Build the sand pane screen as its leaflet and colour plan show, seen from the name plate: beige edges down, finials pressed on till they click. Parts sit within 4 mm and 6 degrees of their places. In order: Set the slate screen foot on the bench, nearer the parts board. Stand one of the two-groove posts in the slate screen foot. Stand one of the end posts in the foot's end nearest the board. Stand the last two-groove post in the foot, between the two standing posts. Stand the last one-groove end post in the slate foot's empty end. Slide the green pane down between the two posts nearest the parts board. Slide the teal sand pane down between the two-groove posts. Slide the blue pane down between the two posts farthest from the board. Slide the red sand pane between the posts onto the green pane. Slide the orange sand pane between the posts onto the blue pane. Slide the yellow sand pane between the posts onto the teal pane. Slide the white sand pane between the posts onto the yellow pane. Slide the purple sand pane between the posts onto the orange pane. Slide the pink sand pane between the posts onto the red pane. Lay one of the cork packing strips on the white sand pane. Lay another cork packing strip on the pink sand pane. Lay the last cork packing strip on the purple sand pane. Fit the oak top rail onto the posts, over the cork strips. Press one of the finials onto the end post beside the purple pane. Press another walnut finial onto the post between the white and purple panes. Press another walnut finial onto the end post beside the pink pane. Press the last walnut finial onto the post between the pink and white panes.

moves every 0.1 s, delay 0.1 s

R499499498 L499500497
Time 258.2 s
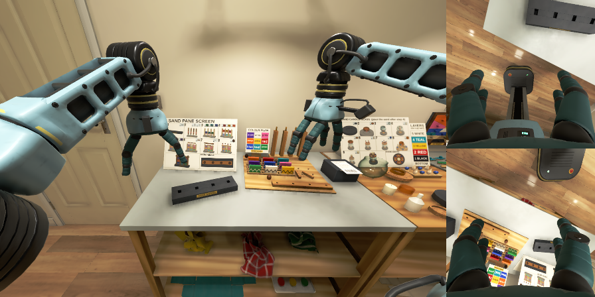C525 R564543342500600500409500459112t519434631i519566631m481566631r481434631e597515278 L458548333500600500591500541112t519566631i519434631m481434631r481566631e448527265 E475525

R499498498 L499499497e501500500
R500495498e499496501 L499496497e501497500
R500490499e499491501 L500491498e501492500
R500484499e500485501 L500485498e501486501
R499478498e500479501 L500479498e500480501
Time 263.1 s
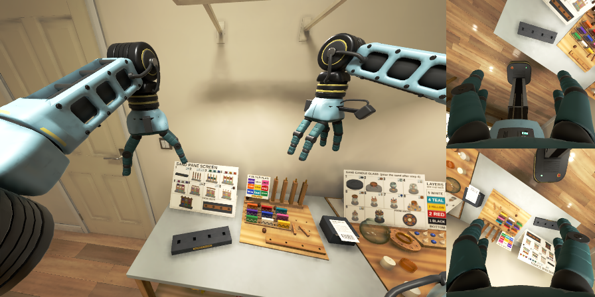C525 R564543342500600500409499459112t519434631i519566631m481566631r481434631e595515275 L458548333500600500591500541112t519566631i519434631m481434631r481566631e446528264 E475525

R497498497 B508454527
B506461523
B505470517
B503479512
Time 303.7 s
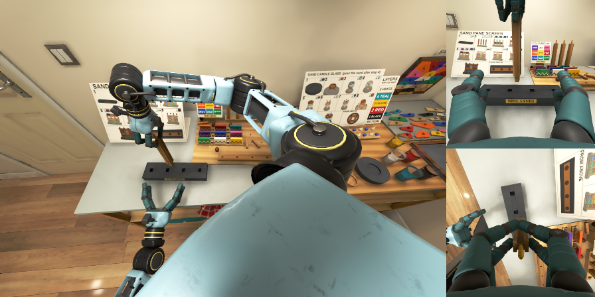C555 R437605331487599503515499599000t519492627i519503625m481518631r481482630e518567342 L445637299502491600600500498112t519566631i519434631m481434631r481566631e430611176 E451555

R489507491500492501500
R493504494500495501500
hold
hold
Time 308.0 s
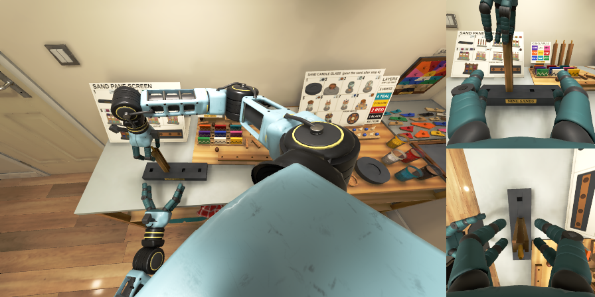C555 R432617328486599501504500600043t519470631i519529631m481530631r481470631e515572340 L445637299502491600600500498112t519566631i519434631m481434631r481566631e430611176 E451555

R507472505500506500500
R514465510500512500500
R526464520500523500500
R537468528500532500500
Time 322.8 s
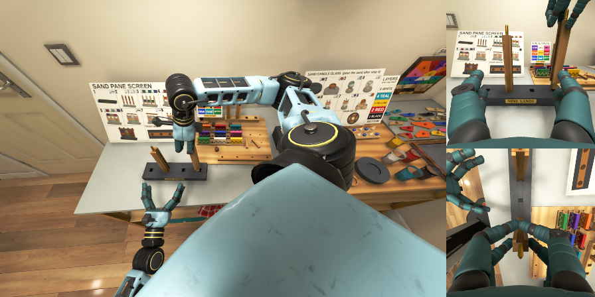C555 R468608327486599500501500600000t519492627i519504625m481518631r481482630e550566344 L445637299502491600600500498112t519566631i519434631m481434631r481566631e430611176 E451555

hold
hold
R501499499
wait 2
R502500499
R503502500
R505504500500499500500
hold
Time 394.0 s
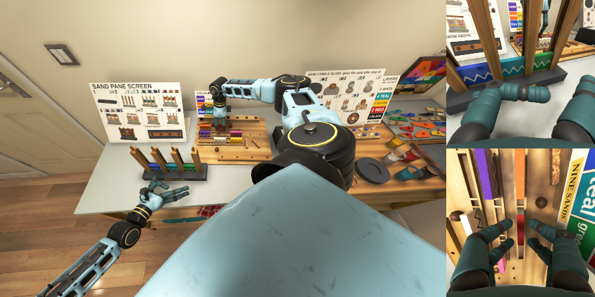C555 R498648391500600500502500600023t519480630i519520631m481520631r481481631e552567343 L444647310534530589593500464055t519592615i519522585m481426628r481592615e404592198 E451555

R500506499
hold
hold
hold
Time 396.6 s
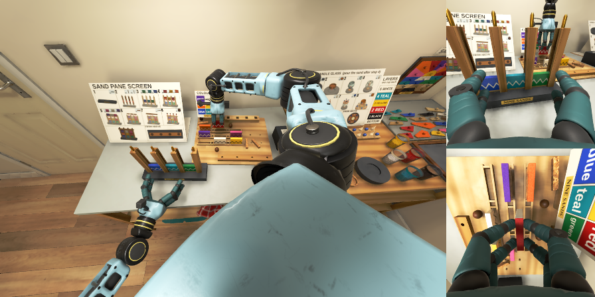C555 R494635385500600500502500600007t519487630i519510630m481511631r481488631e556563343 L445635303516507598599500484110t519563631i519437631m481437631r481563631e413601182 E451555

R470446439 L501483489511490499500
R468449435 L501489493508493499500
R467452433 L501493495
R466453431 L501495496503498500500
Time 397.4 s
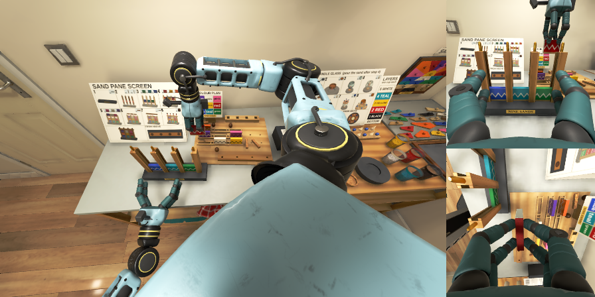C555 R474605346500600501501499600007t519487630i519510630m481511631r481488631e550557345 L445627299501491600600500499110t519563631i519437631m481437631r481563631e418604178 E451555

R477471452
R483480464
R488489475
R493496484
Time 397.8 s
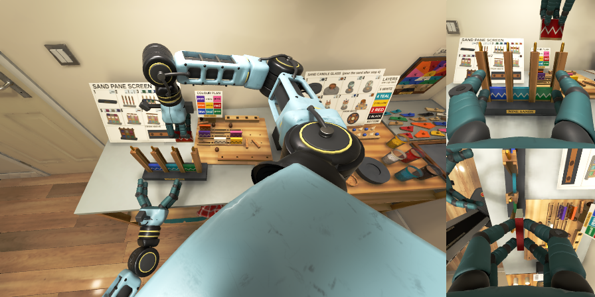C555 R466595331500600501501499600007t519487630i519510630m481511631r481488631e539556347 L445627299501491600600500499110t519563631i519437631m481437631r481563631e418604178 E451555

R497501491
hold
R500502498
hold
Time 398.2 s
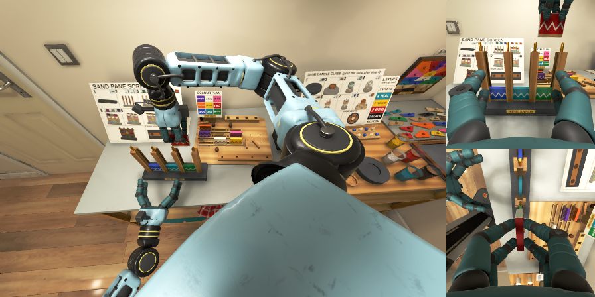C555 R464594327500600500501500600007t519487630i519510630m481511631r481488631e536556347 L445627299501491600600500499110t519563631i519437631m481437631r481563631e418604178 E451555

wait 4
R501500499
hold
hold
R503504500500501502500
R506508500500502504500
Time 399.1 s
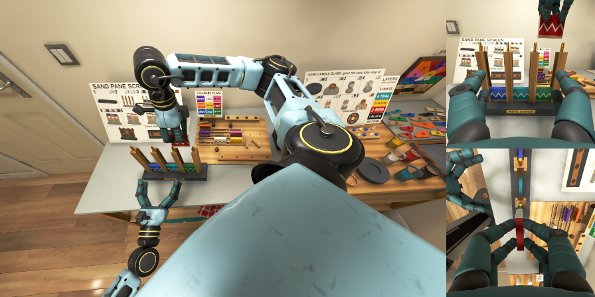C555 R464595327500600500501500600007t519487630i519510630m481511631r481488631e536557347 L445627299502491600600500498110t519563631i519437631m481437631r481563631e418604178 E451555

R507512500500503506500
R508514500500502507500
R505515500500501506500
R503515499
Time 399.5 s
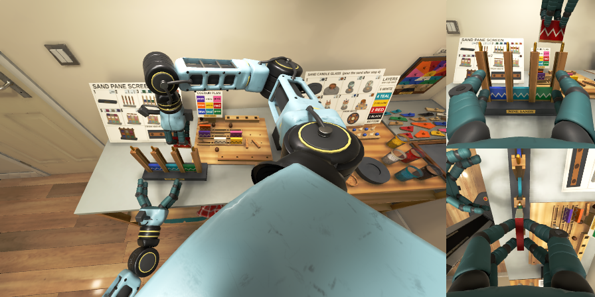C555 R466598327495600500503500600007t519487630i519510630m481511631r481488631e541558346 L445627299502491600600500498110t519563631i519437631m481437631r481563631e418604178 E451555

R501515499t500509497m499483492r499517492
R500515498500500500500
R497519498500500494500
R494525499500500490500
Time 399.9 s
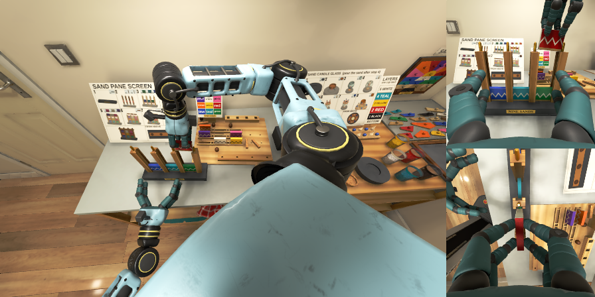C555 R466603327492600500504500600007t519487630i519510630m481511631r481488631e544559346 L445627299502491600600500498110t519563631i519437631m481437631r481563631e418604178 E451555

R494534499500500490500
R496541499
R498546498
R501547498
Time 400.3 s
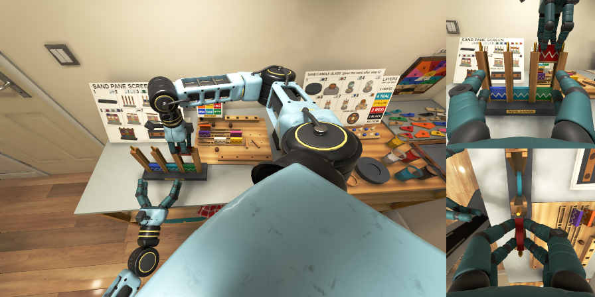C555 R465613327501600499504501600007t519487630i519510630m481511631r481488631e538563346 L445627299501491600600500499110t519563631i519437631m481437631r481563631e418604178 E451555

R501544498
R501538499
R501528499
R501519499i499484493m499483492r499517492
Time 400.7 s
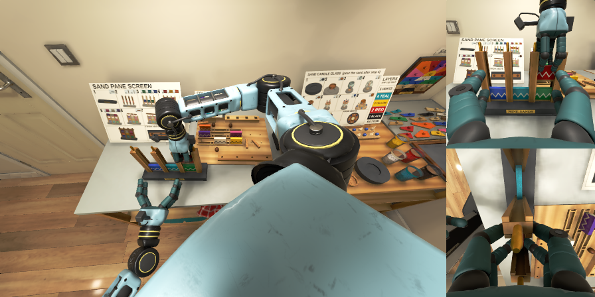C555 R464627327502600499504500600007t519487630i519510630m481511631r481488631e538568344 L445627299501491600600500499110t519563631i519437631m481437631r481563631e418604178 E451555

hold
hold
hold
hold
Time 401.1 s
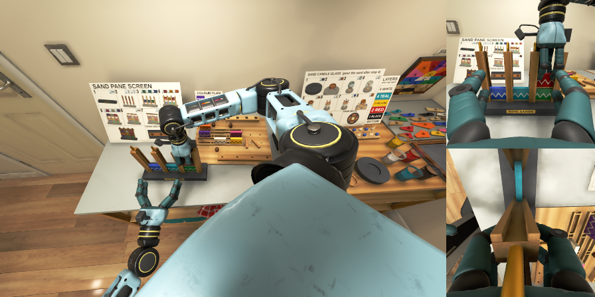C555 R465632327502600500504500600007t519487630i519510631m481511631r481488631e538570344 L445627299502491600600500499110t519563631i519437631m481437631r481563631e418604178 E451555

R500500499t500507497i499488494m499487494r499513494
Rt500502499i500496498m500495498r500505498
Rt500499500i500501500m500501500r500499500
Rt500497500i500503500m500503500r500497500
Rt500495500i500505500m500505500r500495500
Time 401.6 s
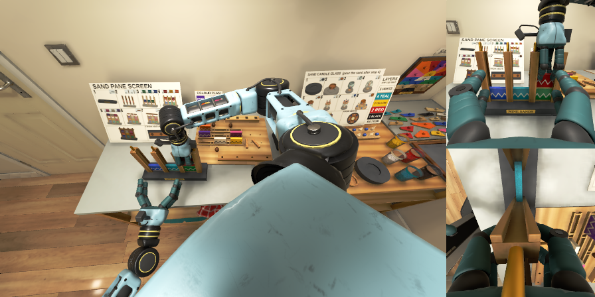C555 R465632327502600500504500600009t519486630i519511631m481512631r481487631e538570344 L445627299502491600600500499110t519563631i519437631m481437631r481563631e418604178 E451555

Rt500494500i500509500m500508500r500494500
Rt500497501i500507500m500506500
hold
R501498499r500499500
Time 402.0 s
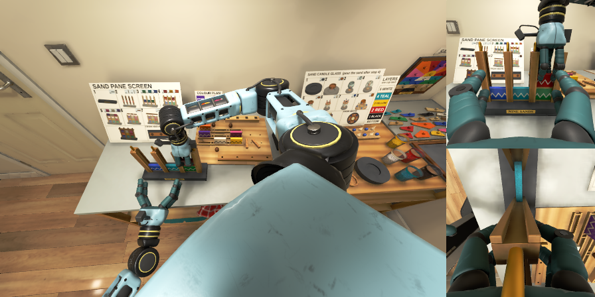C555 R465632327502600500504500600022t519480631i519518631m481518631r481481631e538570344 L445627299502491600600500498110t519563631i519437631m481437631r481563631e418604178 E451555

R501492499
R501484499
R501471499
R501459499
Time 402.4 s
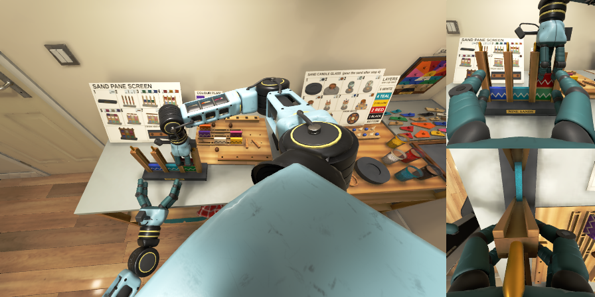C555 R465631327502600500504500600023t519481631i519520631m481520631r481480631e538569344 L445627299502491600600500498110t519563631i519437631m481437631r481563631e418604178 E451555

R501450500
R501445499
R501447499
R501451500
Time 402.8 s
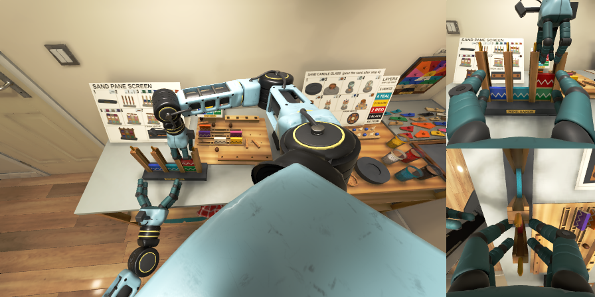C555 R465617327501600500504500600023t519481631i519520631m481520631r481480631e539565345 L445627299502491600600500498110t519563631i519437631m481437631r481563631e418604178 E451555

R501465505
R502479512
R505495525
R508506538
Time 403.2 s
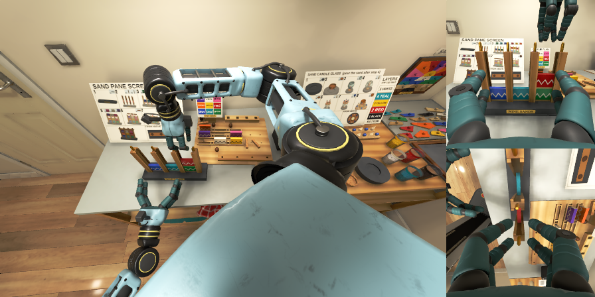C555 R465604329501600500504500600023t519481631i519520631m481520631r481480631e538561346 L445627299502491600600500498110t519563631i519437631m481437631r481563631e418604178 E451555

R511516553
R512523563500499501500
R514528571
R514530573
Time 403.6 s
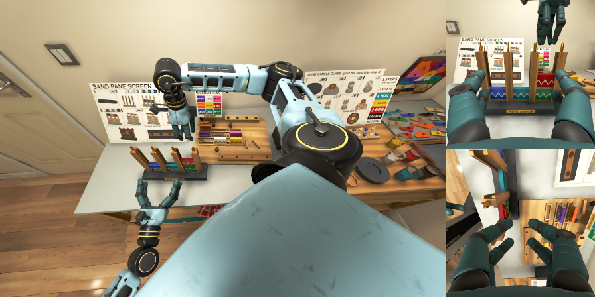C555 R468608343502600499503501600023t519481631i519520631m481520631r481480631e543560346 L445627299502491600600500498110t519563631i519437631m481437631r481563631e418604178 E451555

R515531575501499501500
R515532574502499501500
R515536572
R513541567
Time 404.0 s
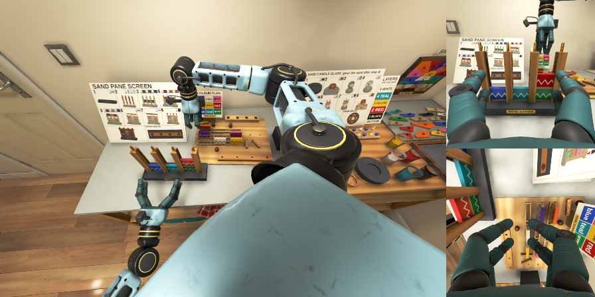C555 R472618366501600498502502600023t519481631i519520631m481520631r481480631e545562345 L445627299501492600600500499110t519563631i519437631m481437631r481563631e418604178 E451555

R511547556
R509550543
R507546529
R505539519
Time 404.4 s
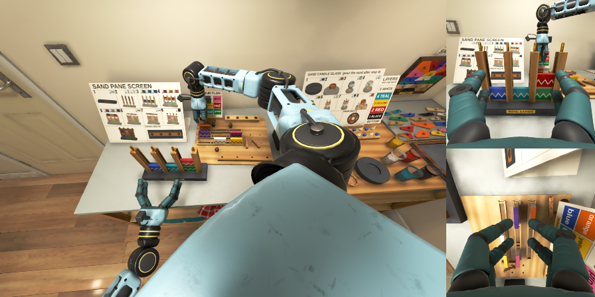C555 R475631386500600498502502600023t519481631i519520631m481520631r481480631e539566345 L445627299501492600600500499110t519563631i519437631m481437631r481563631e418604177 E451555

R503528512
R502519507
R501512504
R501507502
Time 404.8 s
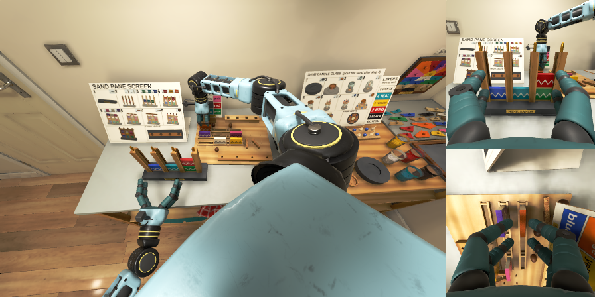C555 R477642391500600499502501600023t519481631i519520631m481520631r481480631e534570344 L445627299501492600600500499110t519563631i519437631m481437631r481563631e418604177 E451555

hold
hold
hold
hold
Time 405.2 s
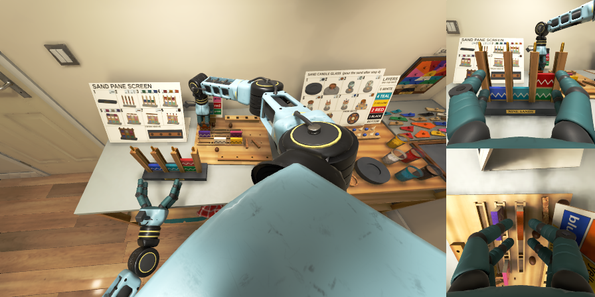C555 R477644392500600500502500600023t519481631i519520631m481520631r481480631e533570343 L445627299502491600600500499110t519563631i519437631m481437631r481563631e418604177 E451555

hold
R499504498
R499508498
R499513498500499501500
R499516499
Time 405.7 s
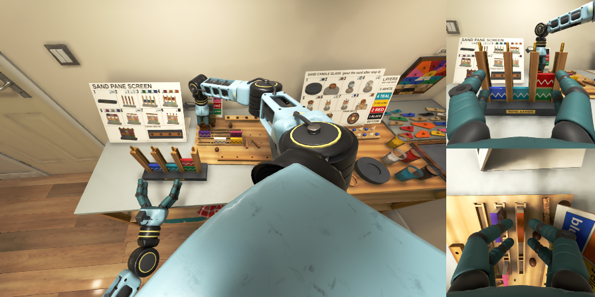C555 R477646392500600500502500600023t519481631i519520631m481520631r481480631e533571343 L445627299501491600600500499110t519563631i519437631m481437631r481563631e418604178 E451555

R500514499
R500510499
hold
R500502498
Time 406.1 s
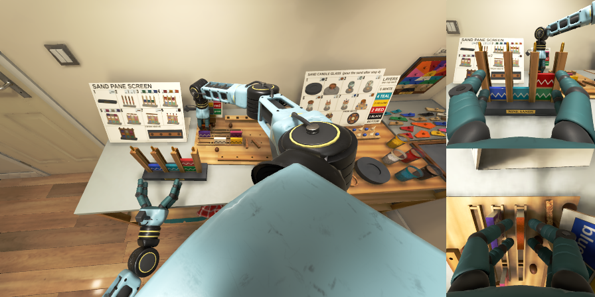C555 R476650392499600499501501600023t519481631i519520631m481520631r481480631e531573342 L445627299501491600600500499110t519563631i519437631m481437631r481563631e418604177 E451555

hold
hold
hold
R501499499t500505500i500496500m500495500r500505500
hold
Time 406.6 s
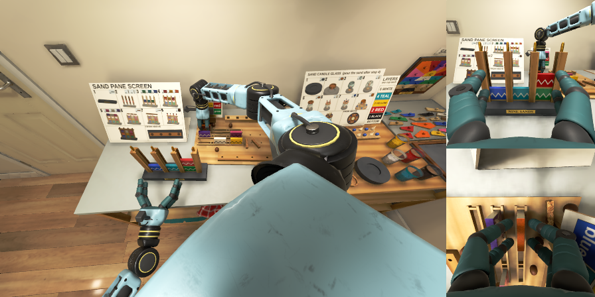C555 R476651392499600500501500600023t519481631i519520631m481520631r481480631e531573342 L445627299502491600600500499110t519563631i519437631m481437631r481563631e418604177 E451555

Rt500506500i500496500r500505500
Rt500506500i500496500m500495500r500505500
Ri500496500m500495500r500505500
Ri500496500m500495500
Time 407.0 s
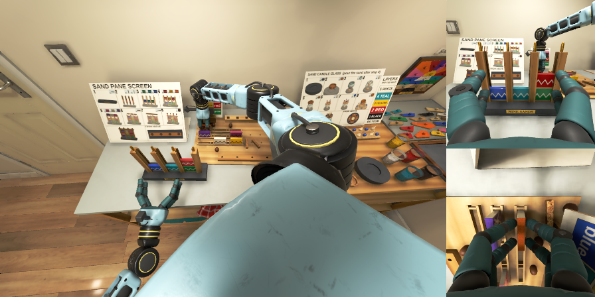C555 R476651392499600500501500600011t519488631i519515631m481514631r481486631e531573342 L445627299502491600600500498110t519563631i519437631m481437631r481563631e418604178 E451555

R500498499i500499500m500499500r500501500
R500492499t500506497i500493497m500493497r500507497
R500485498501501499500t500510495i500487494m500487493r500514493
R498475496t500511495i500485493m500484493r500516493
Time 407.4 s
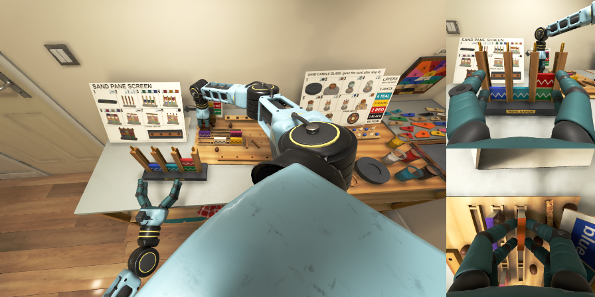C555 R476650392500600500501500600008t519490631i519514631m481513631r481488631e531573342 L445627299502491600600500499110t519563631i519437631m481437631r481563631e418604177 E451555

R495467491500500500500t500511495i500484493m500484492r500516493
R488461482m500483492
R480458472i500483492
R472454461r500516492e503484504
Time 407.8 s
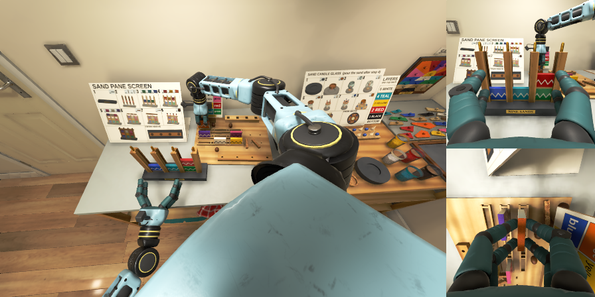C555 R474640389500600500502500600007t519490631i519513630m481512631r481489630e534570344 L445627299502491600600500498110t519563631i519437631m481437631r481563631e418604177 E451555

R465452452
R461450447
R459451444
R458454442
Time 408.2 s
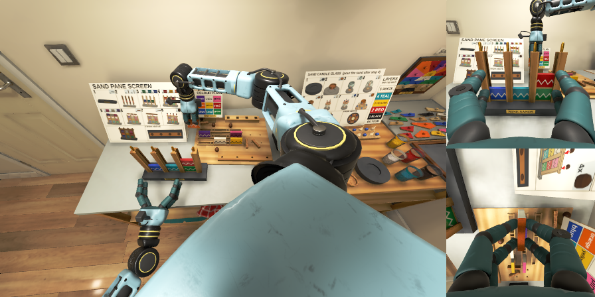C555 R463625375499600501501499600006t519490631i519513630m481512631r481489630e535565345 L445627299502491600600500498110t519563631i519437631m481437631r481563631e418604178 E451555

R457456440
R456458439
R455459439
R456460438
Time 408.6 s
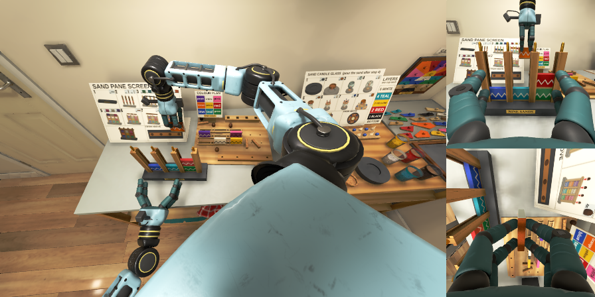C555 R450612357500600500501500600006t519490631i519513630m481512631r481489630e527562345 L445627299501491600600500499110t519563631i519437631m481437631r481563631e418604178 E451555

R456461439
R459463442
R462467447
R469474456
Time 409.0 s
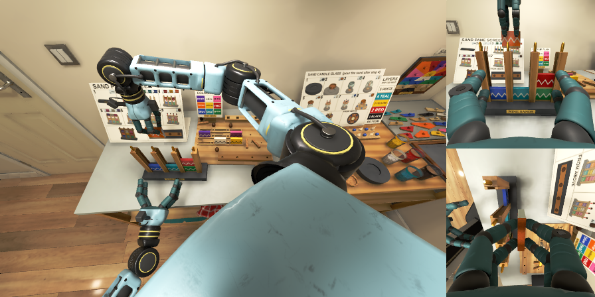C555 R436600339500600500501500600006t519490631i519513630m481512631r481489630e513558342 L445627299501491600600500499110t519563631i519437631m481437631r481563631e418604178 E451555

R476481466
R484489476
R491495485
R496500491
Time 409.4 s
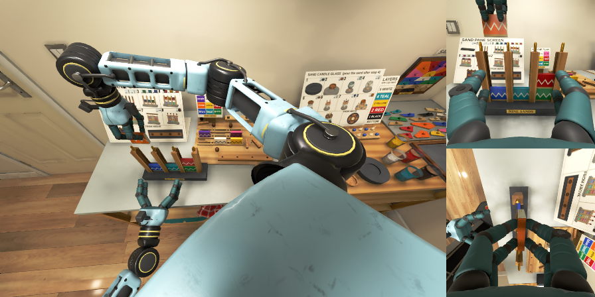C555 R428594328500600500501500600006t519490631i519513630m481512631r481489630e503555338 L445627299501491600600500499110t519563631i519437631m481437631r481563631e418604178 E451555

R499503496
R500503498
hold
hold
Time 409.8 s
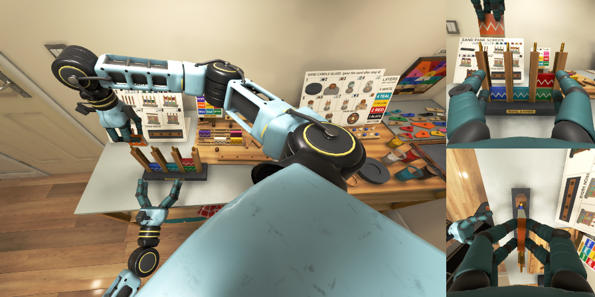C555 R427595327500600500501500600006t519490631i519513630m481512631r481489630e502555337 L445627299501491600600500499110t519563631i519437631m481437631r481563631e418604178 E451555

hold
R503503499502498503500
R504507499503497506500
R506511499503497508500
R506512500502498509500
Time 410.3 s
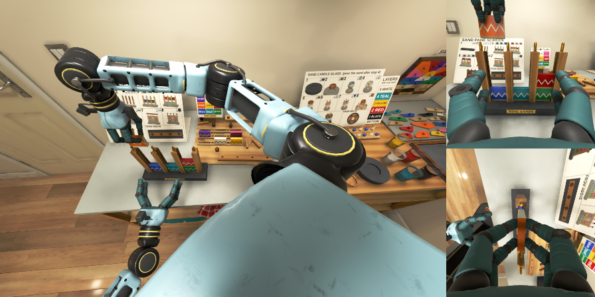C555 R427596327498600501500499600006t519490631i519513630m481512631r481489630e503556338 L445627299502491600600500498110t519563631i519437631m481437631r481563631e418604178 E451555

R506513500500499507500
R504513499
R502513499
R501514499
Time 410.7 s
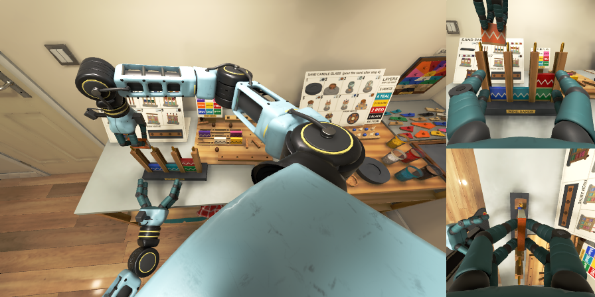C555 R429600327489599503499497600006t519490631i519513630m481512631r481489630e508559340 L445627299502491600600500498110t519563631i519437631m481437631r481563631e418604178 E451555

R500514499500500499500
R499516499500500497500
R497522499500500493500
R495530499500500490500
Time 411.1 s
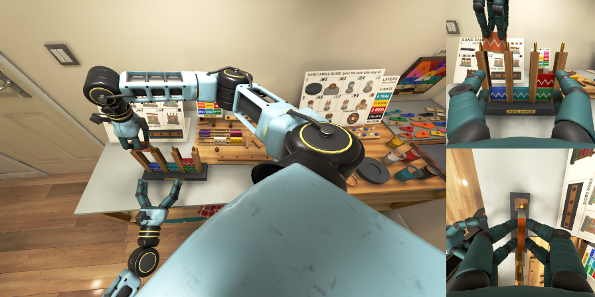C555 R428605327490599502498498600006t519490631i519513630m481512631r481489630e509561340 L445627299501491600600500499110t519563631i519437631m481437631r481563631e418604178 E451555

R495537499
R497541499501500495500
R499543499
R501543499
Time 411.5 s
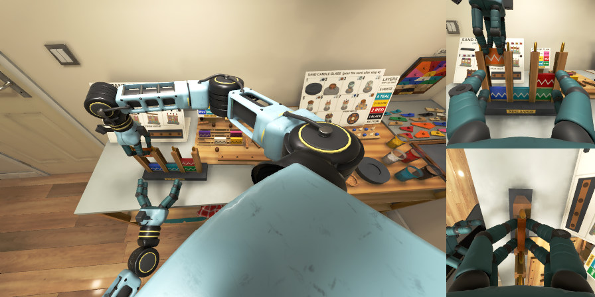C555 R427616327499600502498498600006t519490631i519513630m481512631r481489630e504564337 L445627299501491600600500499110t519563631i519437631m481437631r481563631e418604178 E451555

R501539499
R502533499
R501523500
R501515499
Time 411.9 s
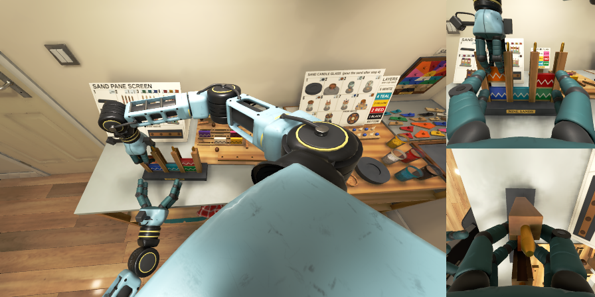C555 R427628327500600503498497600006t519490631i519513630m481512631r481489630e503569335 L445627299501491600600500499110t519563631i519437631m481437631r481563631e418604178 E451555

R501508499
hold
hold
hold
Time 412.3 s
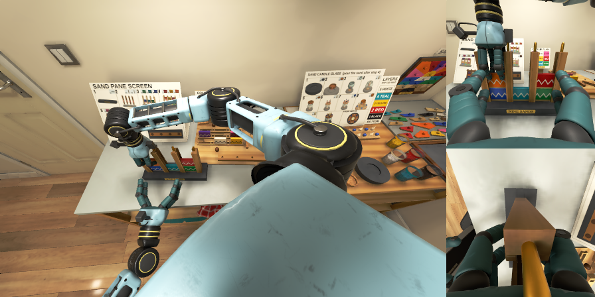C555 R427633327500600503498497600006t519490630i519513630m481512631r481489630e503571334 L445627299501491600600500499110t519563631i519437631m481437631r481563631e418604178 E451555

Rt500505498i500491497m500491497r500508497
R501500500t500499500i500501500m500500501r500499500
Rt500498500i500502500m500502500r500498500
Rt500496500i500504500m500504500r500496500
Rt500492500i500507500m500507499r500493500
Rt500492500i500507500
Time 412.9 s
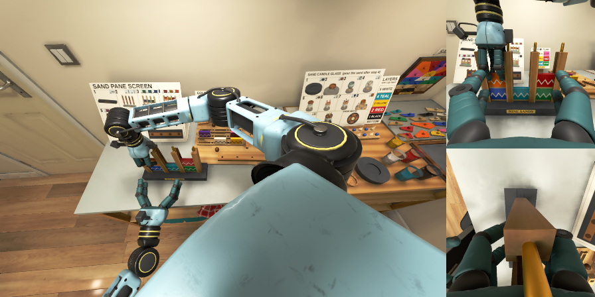C555 R427633327500600503498497600013t519487631i519516631m481515631r481486631e503571334 L445627299501491600600500499110t519563631i519437631m481437631r481563631e418604178 E451555

Rt500495500i500503500m500504500
Ri500499500m500501500
Ri500498500
hold
R501495499
R501490499
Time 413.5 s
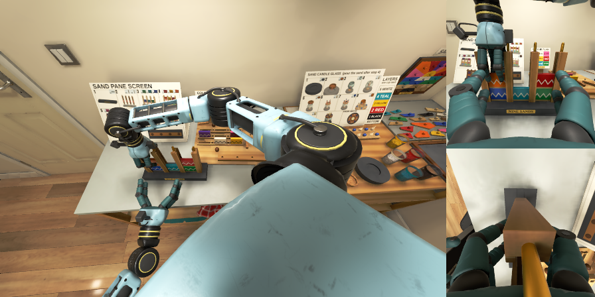C555 R427633327500600503498497600023t519481631i519519631m481520631r481481631e503571334 L445627299502491600600500498110t519563631i519437631m481437631r481563631e418604178 E451555

R501479499
R501468499
R501457499
R500450499
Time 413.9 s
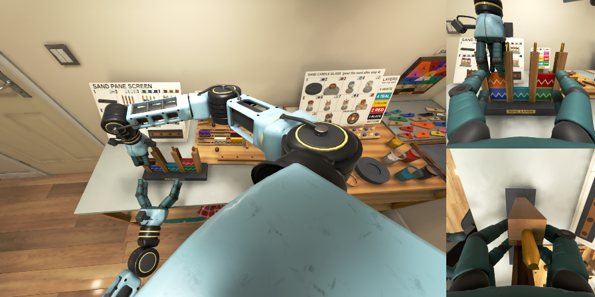C555 R427628327499600503498497600022t519481631i519519631m481520631r481481631e503569335 L445627299502491600600500498110t519563631i519437631m481437631r481563631e418604178 E451555

R500448499
R501452499
R501460499
R501471499
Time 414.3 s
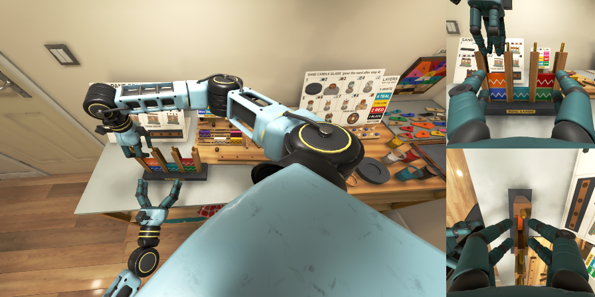C555 R427612327499600503498497600022t519481631i519519631m481520631r481481631e503562337 L445627299502491600600500498110t519563631i519437631m481437631r481563631e418604178 E451555

R501481500
hold
hold
hold
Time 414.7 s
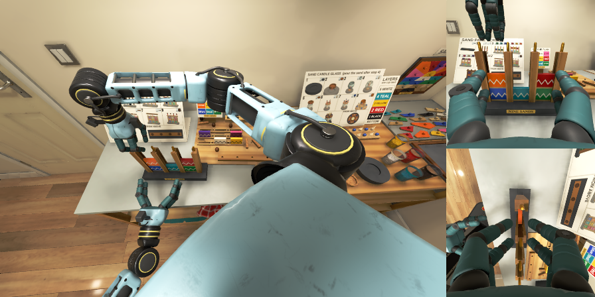C555 R427605327499600503498497600022t519481631i519519631m481520631r481481631e503559337 L445627299502491600600500498110t519563631i519437631m481437631r481563631e418604178 E451555

hold
R501499499
R501495499e499497499 L501495499e500496501
R501488499e499489499 L501488499e500488501
R501479499e499480499 L501479499e500479501
